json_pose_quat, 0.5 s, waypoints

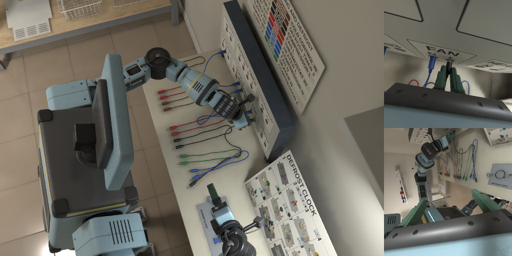R 406 -232 388, 2 84 -55, 23 -54 -81, 110. L 660 112 123, 51 -1 -86, 0 -100 1, 12. Base. Camera 257 -527 1623, 10 41 -91, 96 -29 -2
{"right": {"position": [0.406, -0.232, 0.388], "rotation": [0.472, -0.874, -0.098, -0.063], "gripper": 0.110}, "left": {"position": [0.660, 0.112, 0.123], "rotation": [0.006, 0.964, 0.000, 0.267], "gripper": 0.012}, "base": [0.000, 0.000, 0.000]}

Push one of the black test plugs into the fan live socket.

{"right": {"position": [0.407, -0.232, 0.388]}, "left": {"position": [0.676, 0.112, 0.123], "rotation": [0.007, 0.963, -0.001, 0.270], "gripper": 0.000}}
